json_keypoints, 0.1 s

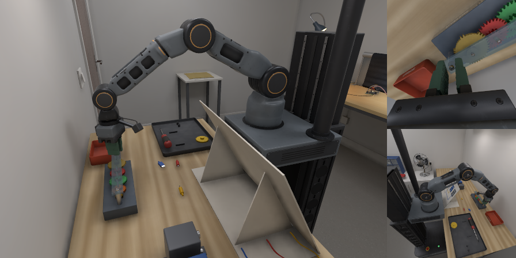R 625 -16 99, -1 0 -100, 39 92 0, 16. Base. Camera 566 717 498, -26 -86 -43, -96 29 -1
{"arm": {"points": [625.7, -16.2, 218.8, 617.5, -32.3, 98.8, 631.6, 0.9, 98.8]}, "base": [0.0, 0.0, 0.000]}

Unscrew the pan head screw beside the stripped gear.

{"arm": {"points": [625.9, -15.7, 218.7, 610.4, -26.7, 98.9, 638.8, -4.5, 98.6]}}
